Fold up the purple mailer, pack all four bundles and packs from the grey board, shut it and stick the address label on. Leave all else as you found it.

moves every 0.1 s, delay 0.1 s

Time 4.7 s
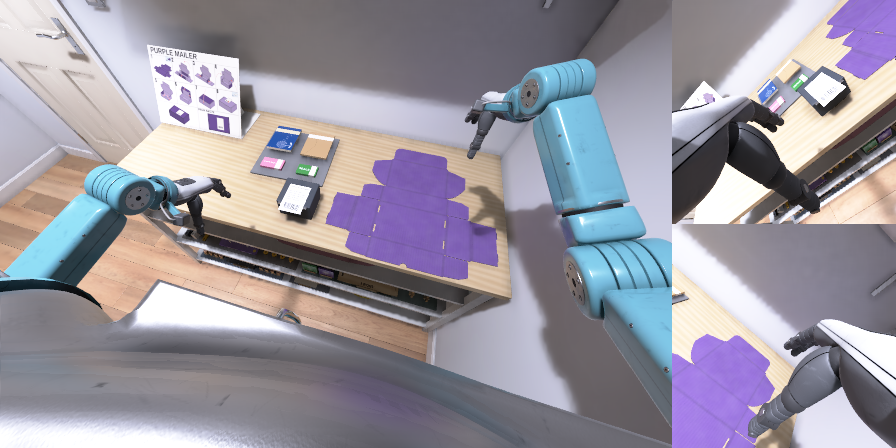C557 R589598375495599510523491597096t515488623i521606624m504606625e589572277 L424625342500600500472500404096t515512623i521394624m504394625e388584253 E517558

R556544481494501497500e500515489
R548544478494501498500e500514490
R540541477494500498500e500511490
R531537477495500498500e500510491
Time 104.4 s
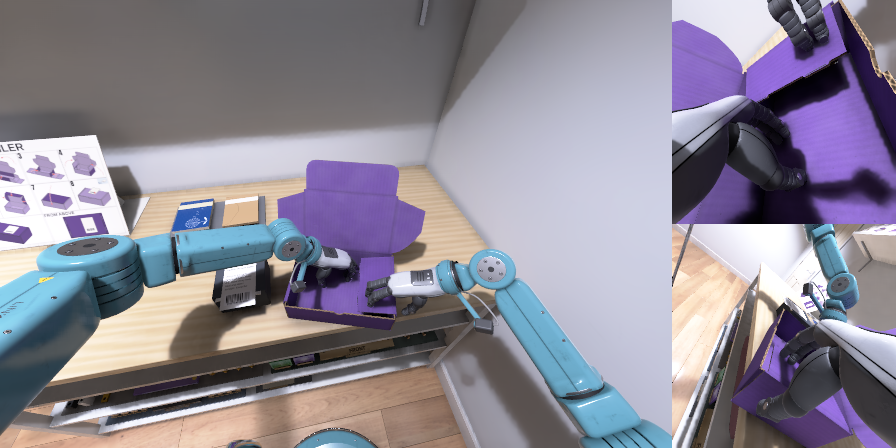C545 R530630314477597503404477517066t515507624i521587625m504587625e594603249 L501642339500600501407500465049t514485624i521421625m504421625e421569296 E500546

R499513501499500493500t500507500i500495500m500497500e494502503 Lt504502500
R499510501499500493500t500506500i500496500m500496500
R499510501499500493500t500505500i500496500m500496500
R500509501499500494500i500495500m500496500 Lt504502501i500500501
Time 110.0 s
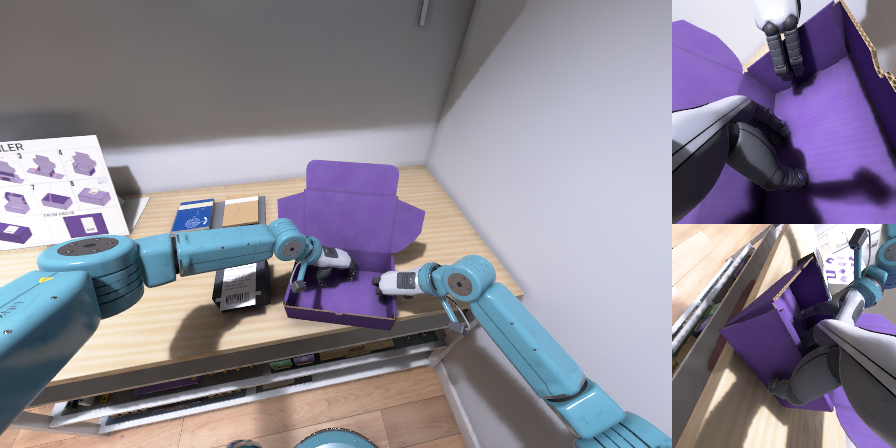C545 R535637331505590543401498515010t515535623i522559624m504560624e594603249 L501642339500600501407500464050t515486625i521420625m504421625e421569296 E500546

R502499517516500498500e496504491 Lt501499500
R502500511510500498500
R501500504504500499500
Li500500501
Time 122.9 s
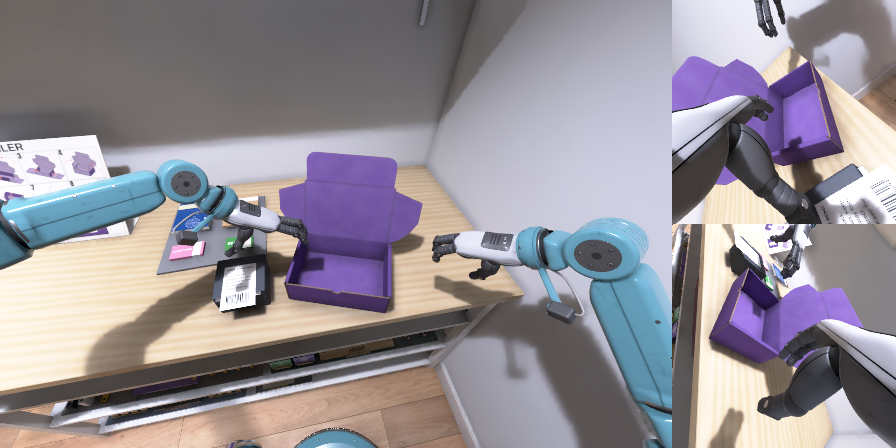C545 R562603324500596527415486551060t515509625i521584626m504584626e606596245 L463608337500600500403500475096t515536606i521370607m504371609e390550284 E500546

L489501505502499500500t500495506i500507506m500506506
L469501515504496502500t500488510i500513510m500512510
L454502522506494503500i500513510m500512510
L450502525507493503500t500491506i500506504m500506504e486495486
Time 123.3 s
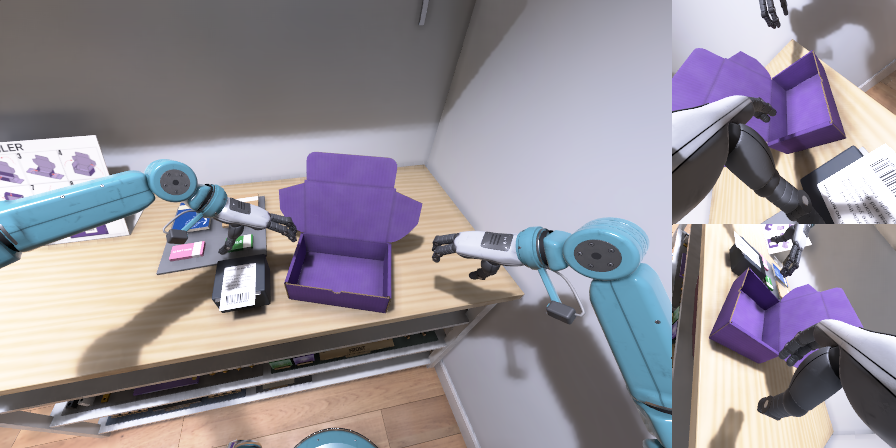C545 R562603324500596527415486551060t515509625i521584626m504584626e606596245 L452608343497600505405499470096t515527614i521381616m504380617e386550280 E500546

L450502525507493503500t500497503m500501500
L450502525507493503500t500503498i500503501m500502500
L450502524507493503500t500507496i500502502m500502502
L450502524507493503500t500500499
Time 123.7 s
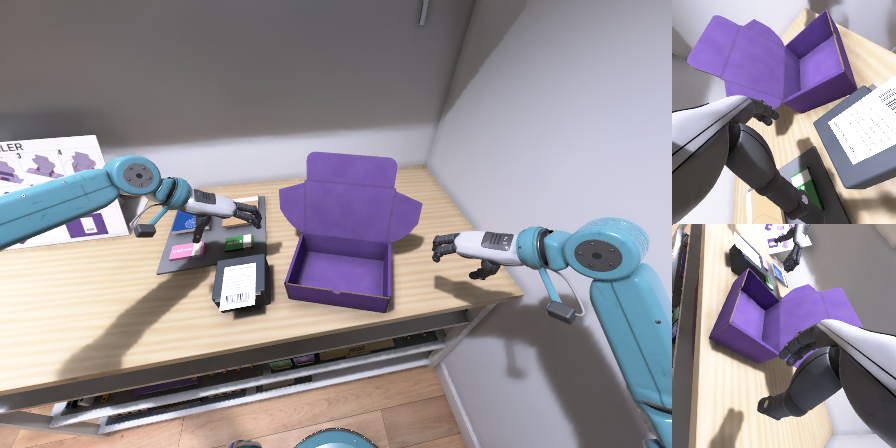C545 R562603324500596527415486551060t515509625i521584626m504584626e606596245 L431609354493599514408499460096t515527615i521384618m504383619e382549276 E500546

L451502524507493503500
L451503524507493504500t500496502e499500498
L450503524507493504500t500497502i500501500m500501500e501500501
L450502525508493503500t500500501i500500499e503502503
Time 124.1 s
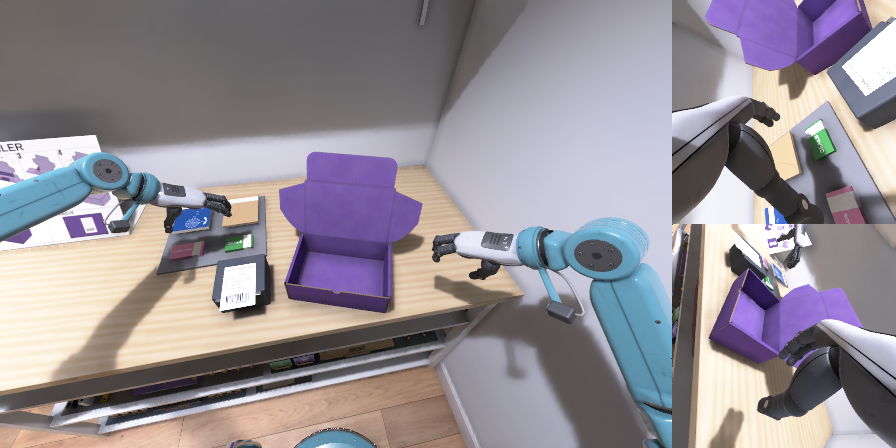C545 R562603325500596528415486551060t515509625i521584626m504584626e606596245 L409610364486596523413499451096t515523617i521385619m504384620e382550275 E500546

L451503525508493503500t501499501
L451502525507493504500t500499500i500499500
L462502519505494503500
L482501509503497502500
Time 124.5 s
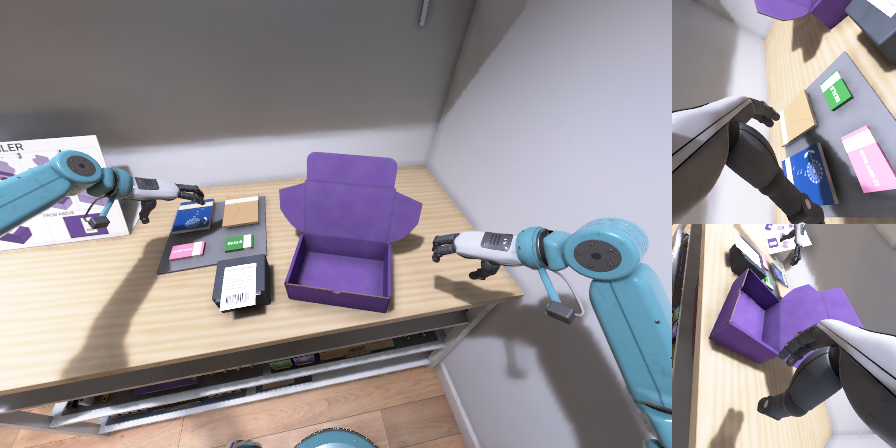C545 R562603324500596527415486551060t515509625i521584626m504584626e606596245 L389611374480593530418501443096t515522618i521384619m504384620e386553279 E500546

L496500502
hold
L500500500
B499503497
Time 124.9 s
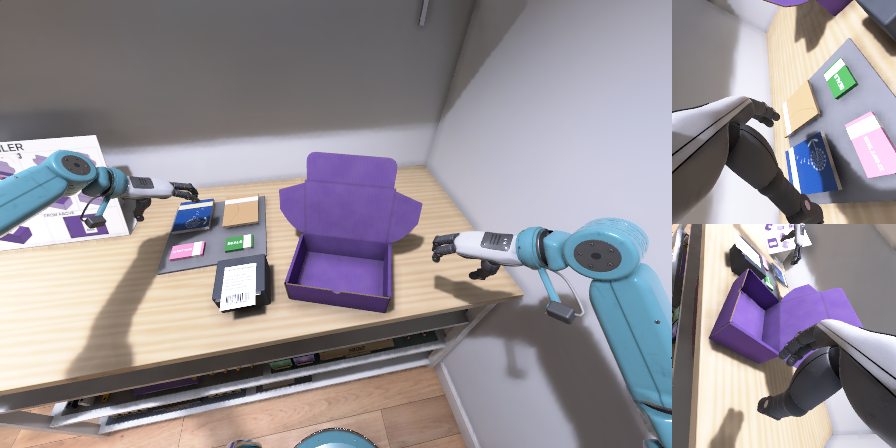C545 R562603324500596527415486551060t515509625i521584626m504584626e606596245 L388611374479593531418501443096t515522617i521384619m504384620e386553279 E500546

B497512491
B495524482
B493536473
B490546465
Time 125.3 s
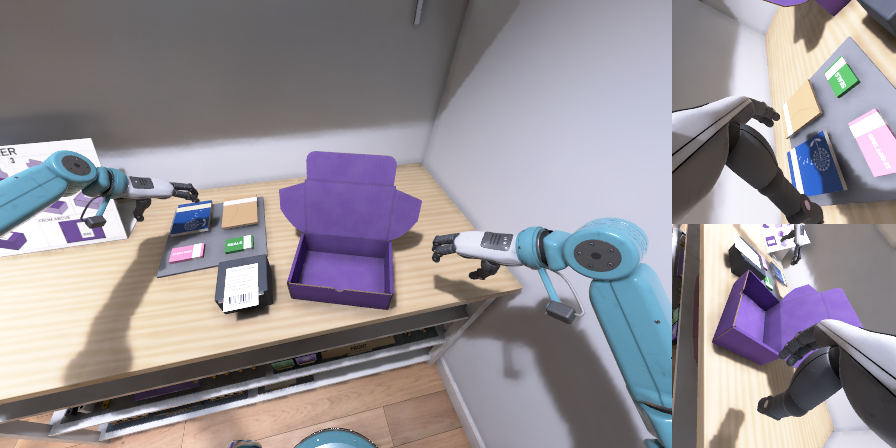C545 R562603325500596527415486551060t515509625i521584626m504584626e606596245 L388611374479593531418500442096t515522617i521384619m504384620e385553279 E500546

B489554459
B488560455
B488562454
B488561454
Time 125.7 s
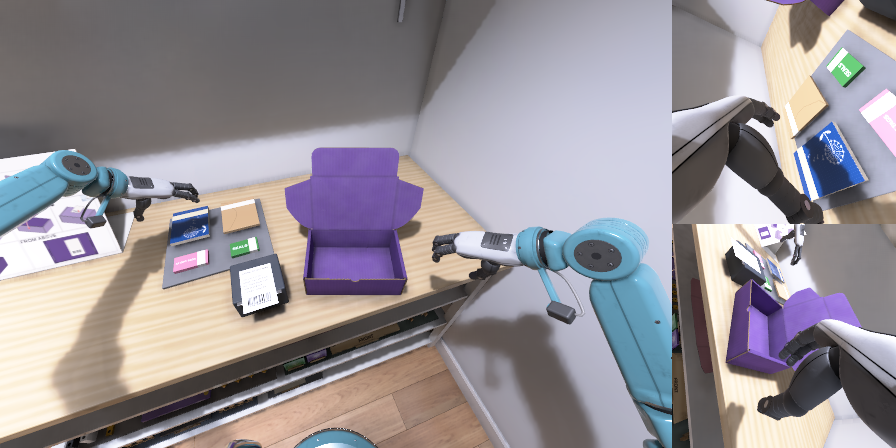C545 R562603325500596528415486551060t515509625i521584626m504584626e606596245 L388611374479593531418501443096t515522617i521384619m504384620e386553279 E500546

B489557457
B490552461
B491543467
B493533474
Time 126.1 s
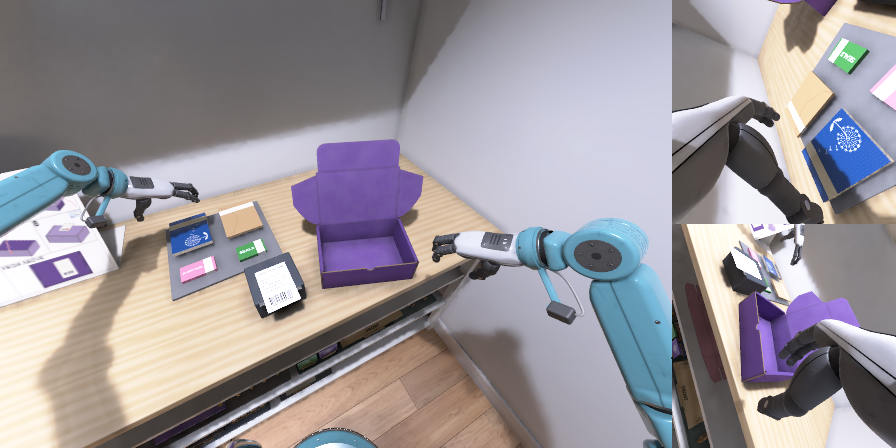C545 R563603325500596528415486551060t515509625i521584626m504584626e607596245 L389611374479593531418501443096t515522617i521384619m504384620e386553279 E500546

B495521483
B498509493
hold
hold
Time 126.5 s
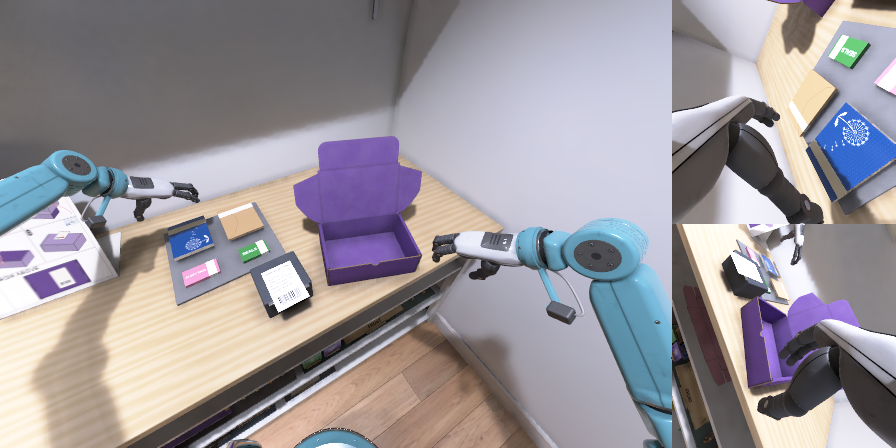C545 R562603324500596528415486551060t515509625i521584626m504584626e606596245 L388611374479593531418501443096t515522617i521384619m504384620e386553279 E500546

hold
hold
hold
hold
